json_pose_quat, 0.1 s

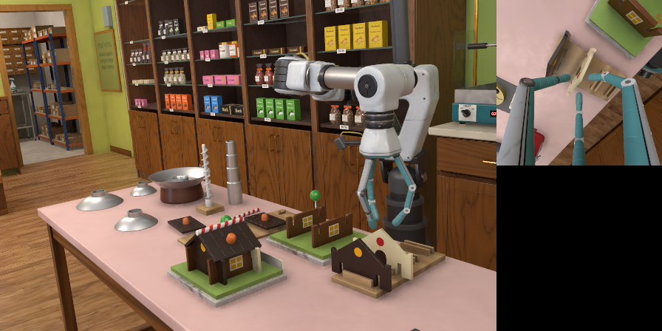R 599 198 126, 0 0 -100, -98 20 0, 42, tips 0 -27 200, 24 14 200, -24 14 199. Base. Camera 1569 654 502, -75 -63 -22, -63 77 -8
{"arm": {"position": [0.599, 0.198, 0.126], "rotation": [0.002, 0.633, -0.774, -0.002], "gripper": 0.042, "thumb": [0.000, -0.027, 0.200], "index": [0.024, 0.014, 0.200], "middle": [-0.024, 0.014, 0.199]}, "base": [0.000, 0.000, 0.000]}

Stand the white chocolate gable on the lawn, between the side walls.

{"arm": {"position": [0.599, 0.196, 0.115], "rotation": [0.001, 0.632, -0.775, -0.002]}}
